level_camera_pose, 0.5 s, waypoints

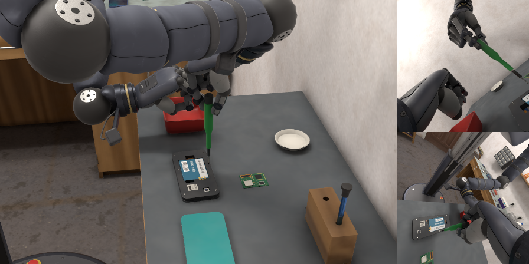R 16 466 780, 5 99 15, -85 -3 53, 3, tips 15 34 124, 16 59 125, 6 45 63, -10 43 56, -22 42 50. L 9 527 901, 83 49 25, -51 86 2, 0, tips 21 -44 80, 18 -48 125, 6 -43 74, -10 -40 67, -22 -39 60. Base. Camera 1489, 0 56 83, 100 1 0
R504617445505599515415497553003t500500500i500500500m500500500r500500500l500500500 L502632475583549525449586502000t500500500i500500500m500500500r500500500l500500500 B500500500

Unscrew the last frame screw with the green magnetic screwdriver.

R504617445515599504488498599000t503518494i503482493r500499500 Lt500500499
